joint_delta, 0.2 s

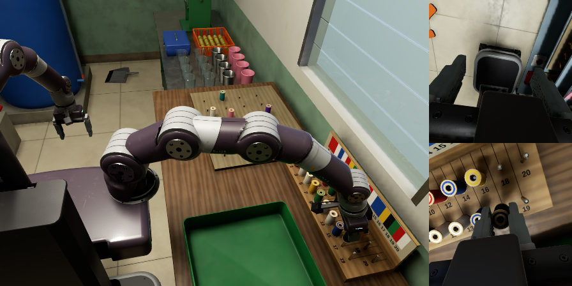R joints 107 57 17 50 3 37 -8, -114 -776 109, -6 -32 -94, -98 20 0, 24. L joints -17 55 10 80 0 36 17, 514 51 55, 0 0 -100, 0 -100 0, 94. Torso joints 774. Base. Camera -461 -263 862, 71 -18 -68, -21 -98 5

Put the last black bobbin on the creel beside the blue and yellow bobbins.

R500515502493501490499497 B500500500
